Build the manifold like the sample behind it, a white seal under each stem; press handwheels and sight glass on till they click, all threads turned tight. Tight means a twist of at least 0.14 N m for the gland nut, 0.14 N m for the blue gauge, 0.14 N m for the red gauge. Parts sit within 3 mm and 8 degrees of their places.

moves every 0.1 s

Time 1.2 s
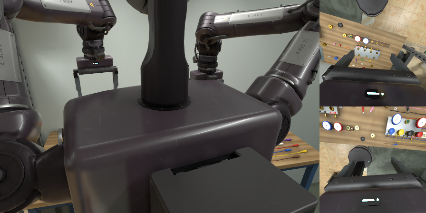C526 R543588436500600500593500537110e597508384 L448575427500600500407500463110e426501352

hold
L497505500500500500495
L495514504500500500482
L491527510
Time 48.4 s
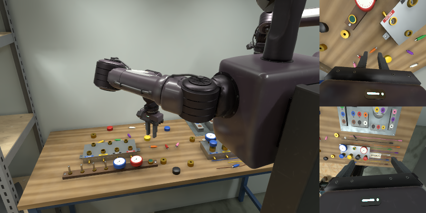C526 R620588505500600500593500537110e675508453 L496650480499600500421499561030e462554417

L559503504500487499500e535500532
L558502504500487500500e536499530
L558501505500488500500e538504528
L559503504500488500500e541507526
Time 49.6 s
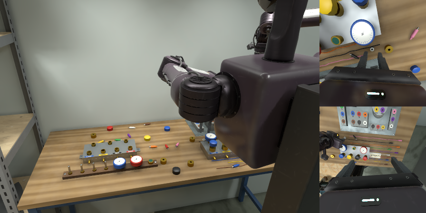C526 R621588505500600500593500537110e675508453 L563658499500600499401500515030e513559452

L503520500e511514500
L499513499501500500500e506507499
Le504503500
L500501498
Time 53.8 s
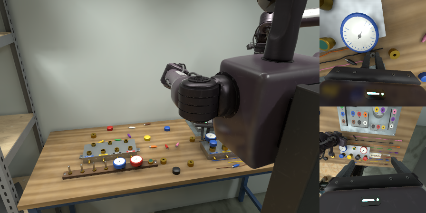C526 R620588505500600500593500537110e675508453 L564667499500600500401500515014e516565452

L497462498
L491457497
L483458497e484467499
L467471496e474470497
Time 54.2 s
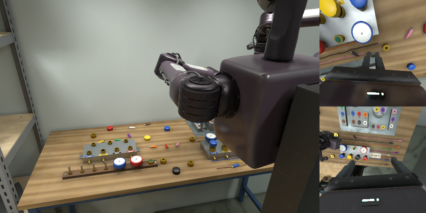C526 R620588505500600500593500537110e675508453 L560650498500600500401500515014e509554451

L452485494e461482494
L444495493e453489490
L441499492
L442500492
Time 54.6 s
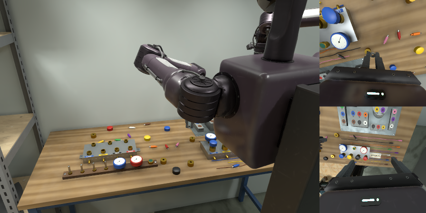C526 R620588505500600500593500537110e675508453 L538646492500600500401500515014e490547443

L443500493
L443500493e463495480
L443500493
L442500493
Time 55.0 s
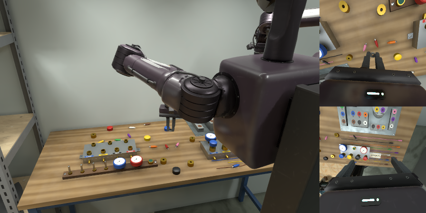C526 R620588505500600500593500537110e675508453 L513646485500600500401500515014e473545430

L442500493
L442500493
L442500493
L443500493
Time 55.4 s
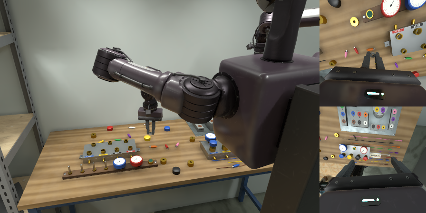C526 R620588505500600500593500537110e675508453 L488646477500600500401500515014e462546415

L443500493
L443500493e485501479
L443500493e488499481
L443499493
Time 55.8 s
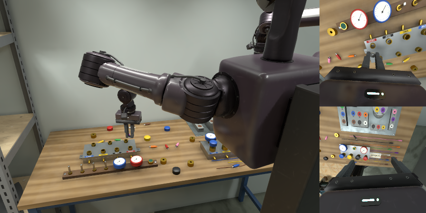C526 R620588505500600500593500537110e675508453 L464647470500600500401500515014e456546403

L444500493
L447500494
L452502494e495511493
L465509495e497514498
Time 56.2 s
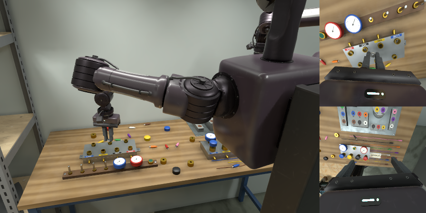C526 R620588505500600500593500537110e675508453 L441647464501600500401500515014e454549396

L479517496
L491516499
L499511499
L501504499
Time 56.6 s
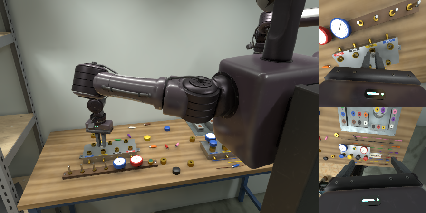C526 R620588505500600500593500537110e675508453 L435654462500600500401500515014e453553397

L501500499
hold
hold
hold
hold
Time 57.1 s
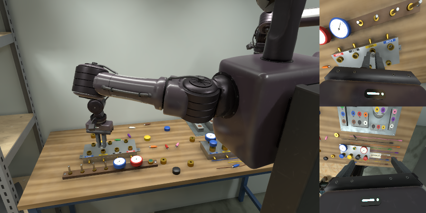C526 R620588505500600500593500537110e675508453 L435654462500600500401500515014e453553397

L502499499
L502499500
hold
L501499499
hold
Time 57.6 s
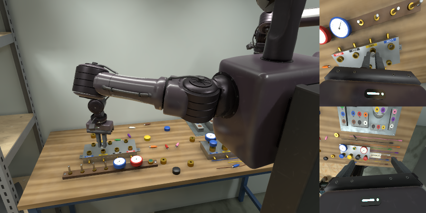C526 R620588505500600500593500537110e675508453 L436654462500600500401500515014e453553397

hold
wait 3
L501503499
L501508499
L500509499
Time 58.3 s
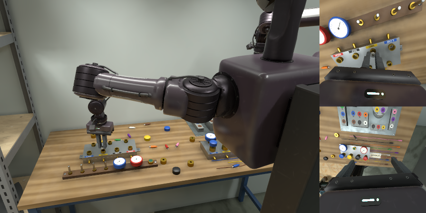C526 R620588505500600500593500537110e675508453 L436656462500600500401500515014e454554397

L501507499
L501505499
L501504499
hold
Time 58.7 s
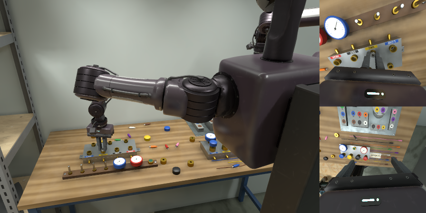C526 R620588505500600500593500537110e675508453 L436659462500600500401500515014e454555398

hold
hold
L500499499500500500510
hold
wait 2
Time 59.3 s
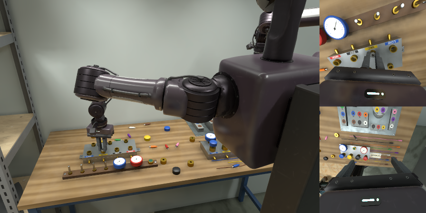C526 R620588505500600500593500537110e675508453 L436659462500600500401500515016e454555398

hold
L501499499
hold
hold
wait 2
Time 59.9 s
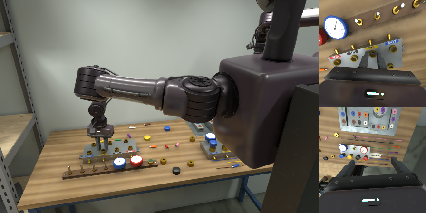C526 R620588505500600500593500537110e675508453 L436659462500600500401500515024e454555398

L501492499500500500497
L501484497500502500500
L502479489500510500500
L504479480500521500500
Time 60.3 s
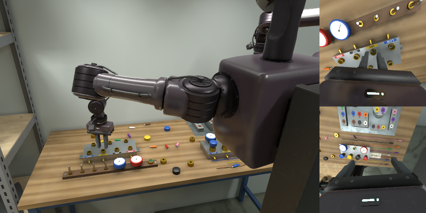C526 R620588505500600500593500537110e675508453 L436654461500600500402500522024e453553395

L505483469500534500500
L506488462500543500500
L506492462500542500500
L506495467500537500500
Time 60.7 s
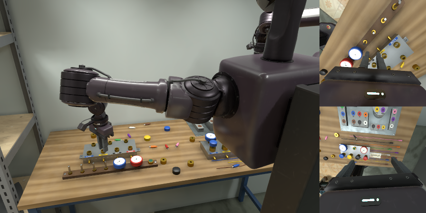C526 R620588505500600500593500537110e675508453 L441648446500600500430500572021e451551378

L505504476500528500500
L503513484499518500500
L501515492499509500500
L501512498500503500500e499506501
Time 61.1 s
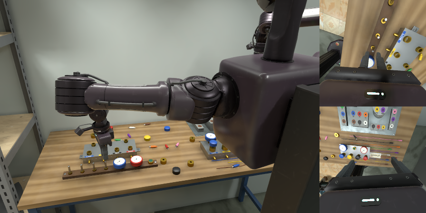C526 R620588505500600500593500537110e675508453 L443652439500600500455500589021e451553372

L501506499
hold
hold
hold
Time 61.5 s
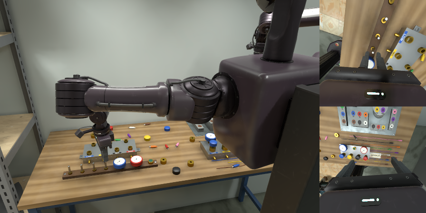C526 R620588505500600500593500537110e675508453 L443654439500600500455500590021e451555372

hold
hold
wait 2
L501504499
L501509500
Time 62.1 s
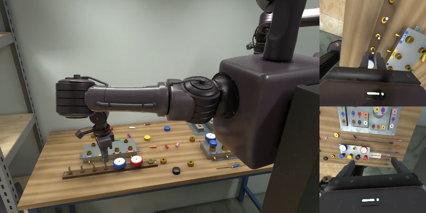C526 R620588505500600500593500537110e675508453 L444656439500600500455500589021e451555372

L500515500e500506507
L500517499e501508508
L501514499
L501509500
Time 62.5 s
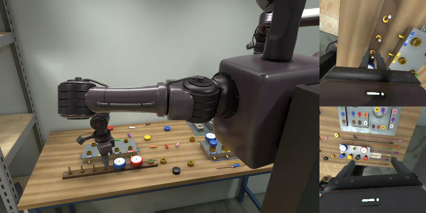C526 R620588505500600500593500537110e675508453 L443662440500600500455500589021e451557375

hold
hold
L501499499500500500479
hold
hold
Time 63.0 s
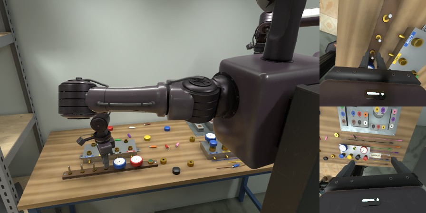C526 R620588505500600500593500537110e675508453 L444663440500600500455500589021e451557375

hold
hold
hold
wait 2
L500492499
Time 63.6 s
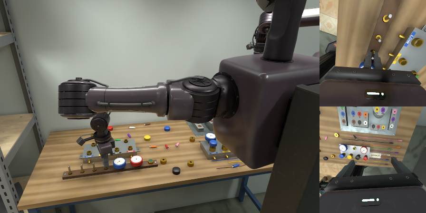C526 R620588505500600500593500537110e675508453 L444663440500600500455500589006e451557375

L501484499
L503472501
L507463505
L519464514
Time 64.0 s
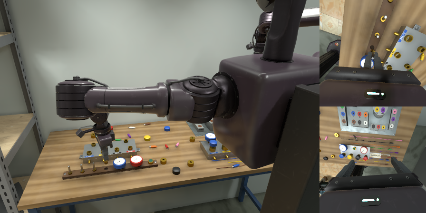C526 R620588505500600500593500537110e675508453 L444652441500600500455500589006e451556372

L530471524
L538480532e508487537
L542487535500500500500
L540490533
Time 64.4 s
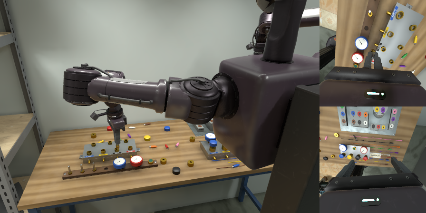C526 R620588505500600500593500537110e675508453 L457643457500600500455500590006e452551387

L534494527
L525504518
L515513511
L507515505
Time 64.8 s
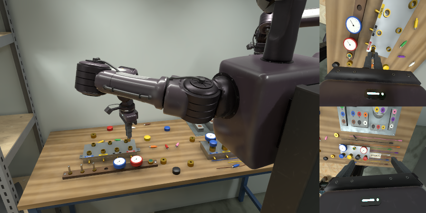C526 R620588505500600500593500537110e675508453 L467644468500600500455500589006e454551399

L502511501
L500505499
hold
hold
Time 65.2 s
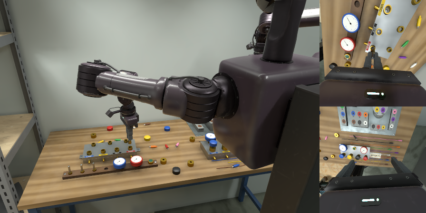C526 R620588505500600500593500537110e675508453 L467647469500600500455500589006e455552400

hold
hold
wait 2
L500505499
L501511499
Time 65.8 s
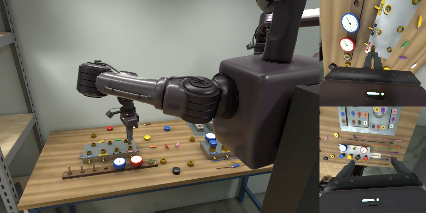C526 R620588505500600500593500537110e675508453 L467649469500600500455500589006e455552401

L501513498
L500513499
L500512499
L500512499
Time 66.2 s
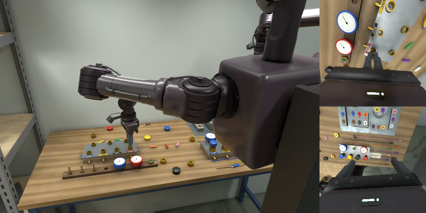C526 R620588505500600500593500537110e675508453 L467655469500600500455500589006e455555402

L500510499e502500505
L501507499e503501505
L501505499e502502504
hold
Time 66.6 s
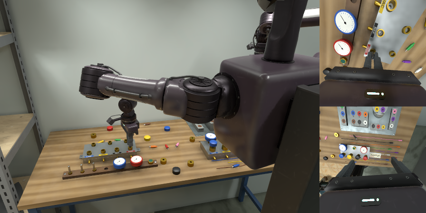C526 R620588505500600500593500537110e675508453 L467657469500600500455500589006e455555403

hold
hold
L500502499
L500500498500500500515
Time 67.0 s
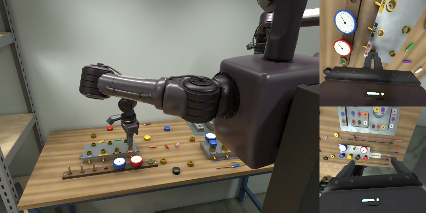C526 R620588505500600500593500537110e675508454 L467657469500600500455500589006e455555403

hold
L501499499
hold
hold
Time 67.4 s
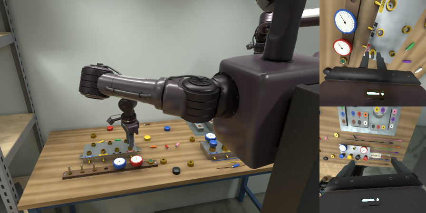C526 R620588505500600500593500537110e675508453 L467657469500600500455500589021e455555403

L500499498
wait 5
L500500499
hold
hold
L500499499
hold
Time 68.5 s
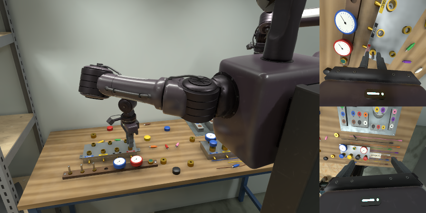C526 R620588505500600500593500537110e675508453 L467657469500600500455500589021e455555403

L500498499
L500492498
L499484498
L494474495
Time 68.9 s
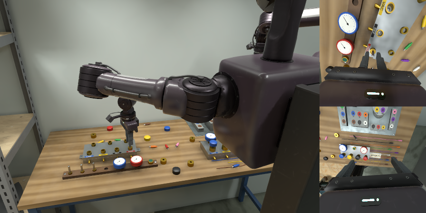C526 R620588505500600500593500537110e675508453 L466652468500600500455500589021e455554402

L486469490500501500500
L471479481500502500500
L457493473500503500500
L449501468500503500500
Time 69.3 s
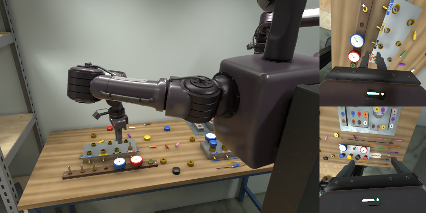C526 R620588505500600500593500537110e675508453 L454645457500600500458500591021e452552389

L448503468500503500500
L450503468500503500500e493504468
L454504470500503500500e496501474
L465510478e498505486
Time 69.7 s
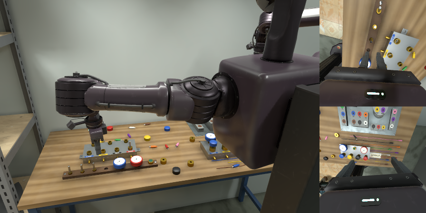C526 R620588505500600500593500537110e675508453 L435647440501600501462500593021e451554373

L478517486500502501500e499505494
L490517493500501501500
L497512498
L501506499
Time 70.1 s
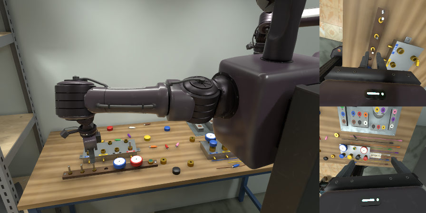C526 R620588505500600500593500537110e675508453 L431654437500600500463500593021e451555371

hold
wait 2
L501499499
hold
hold
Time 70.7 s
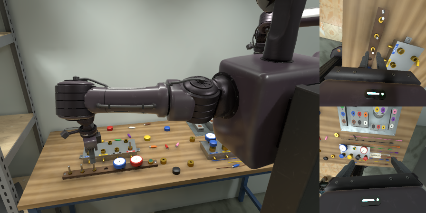C526 R620588505500600500593500537110e675508453 L431654437500600500463500593021e451556371

L502499500
hold
hold
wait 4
L501504499
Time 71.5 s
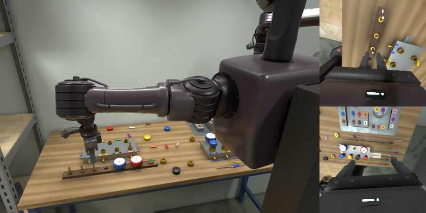C526 R620588505500600500593500537110e675508453 L431654437500600500463500593021e451556372

L501509499
L501515499
L501517499
L501514499
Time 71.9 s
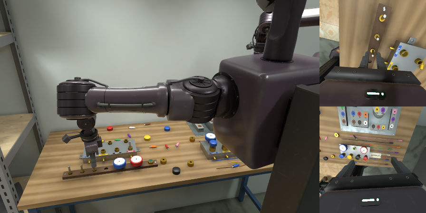C526 R620588505500600500593500537110e675508453 L431660437500600500463500593021e451557374

L501509499
hold
hold
L500499499500500500478
